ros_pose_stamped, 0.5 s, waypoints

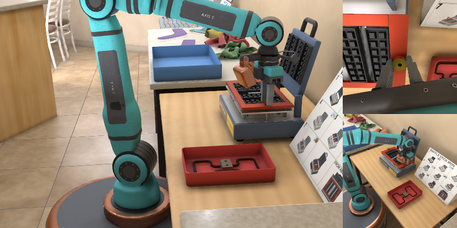R 519 72 142, 0 0 -100, 62 -79 0, 27. Camera 764 -1367 639, -35 87 -35, 93 36 -3
pose: {position: {x: 0.5190, y: 0.0720, z: 0.1421}, orientation: {x: -0.945, y: -0.328, z: 0.000, w: 0.000}}
gripper: {position: 0.0268}

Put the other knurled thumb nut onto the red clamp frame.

pose: {position: {x: 0.5201, y: 0.0722, z: 0.1406}, orientation: {x: -0.949, y: -0.316, z: 0.001, w: 0.000}}
gripper: {position: 0.0368}
